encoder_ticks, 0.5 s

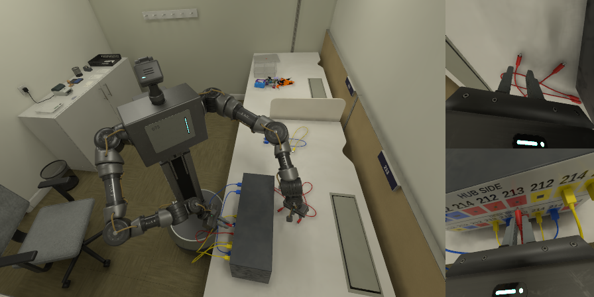R joints 55 21 -89 107 -28 -48 -96, 500 40 138, 48 54 -69, 74 -67 -1, 11. L joints 84 23 -126 57 -58 1 -125, 636 385 88, 9 23 -97, -96 -25 -15, 28. Torso joints 808. Base. Camera 925 -137 1127, -63 31 -71, 52 85 -9
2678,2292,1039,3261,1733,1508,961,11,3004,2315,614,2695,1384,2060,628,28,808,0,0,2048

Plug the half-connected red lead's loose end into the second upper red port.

2689,2246,1048,3195,1718,1525,968,0,3001,2314,613,2687,1386,2065,623,28,808,0,0,2047
